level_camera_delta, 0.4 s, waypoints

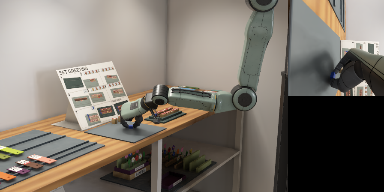R -54 546 1988, -2 70 71, -100 -3 0, 6, tips 19 38 149, 21 75 150, 8 52 90, -13 49 79. Base. Camera 1419, 0 20 98, 100 -1 0

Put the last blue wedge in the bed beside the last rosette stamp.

R501494500500500500494t501505499i501494499m500500494r500501494 B500500500
